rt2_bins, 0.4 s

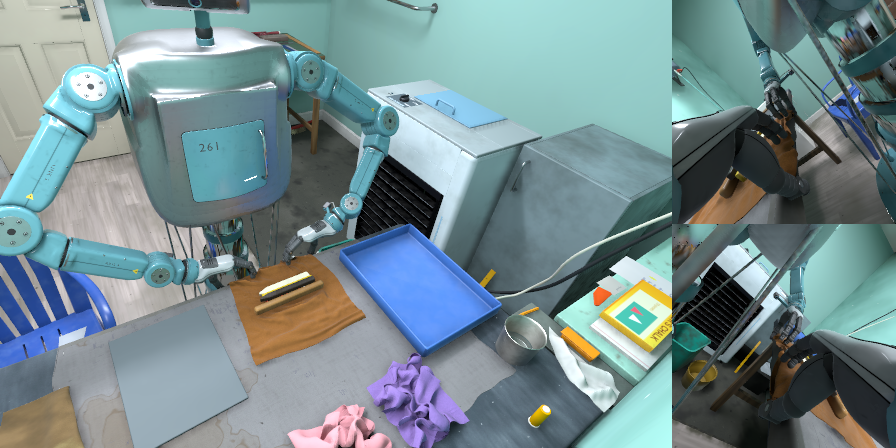R 234 -42 -4, 6 45 -89, 11 88 46, 70, tips 15 4 125, 21 89 126, 4 89 125. L 234 146 -2, 5 -42 -91, -11 90 -42, 70, tips 15 -4 125, 21 -89 125, 4 -89 125. Base. Camera 945 -253 814, -62 46 -64, 53 84 9

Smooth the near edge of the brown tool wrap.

0 129 140 135 122 128 128 69 128 128 128 128 128 128 128 128 128 129 115 135 131 128 128 69 128 128 128 128 128 128 128 128 128 128 128 128
